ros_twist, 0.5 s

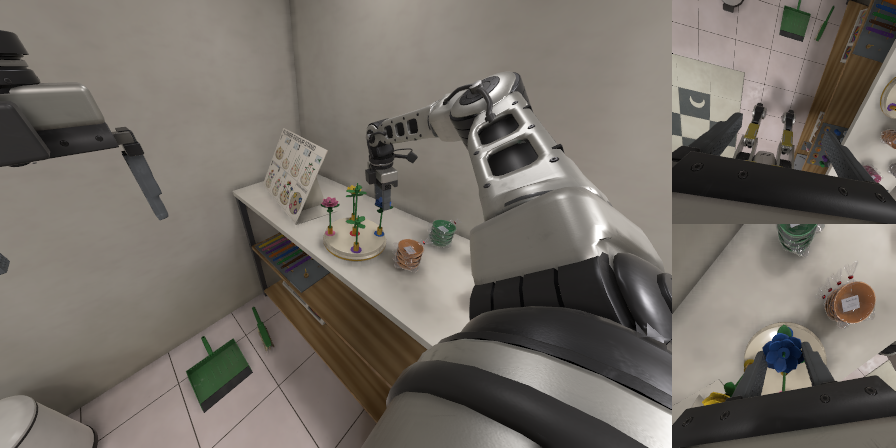R 436 -602 156, -8 -12 -99, -85 52 0, 47. L 403 -14 370, 0 0 -100, 0 -100 0, 110. Base. Head -45 35. Camera 102 -62 502, 58 -58 -57, -71 -71 0

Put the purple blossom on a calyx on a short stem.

right_twist: {linear: {x: -0.001, y: -0.001, z: 0.020}, angular: {x: 0.00, y: 0.00, z: 0.00}}
right_gripper: {position: 0.063}
left_twist: {linear: {x: 0.000, y: 0.000, z: 0.000}, angular: {x: 0.00, y: 0.00, z: 0.00}}
left_gripper: {position: 0.110}
cmd_vel: {linear: {x: 0.000, y: 0.000}, angular: {z: 0.000}}
head: {pan: 0.00, tilt: 0.00}
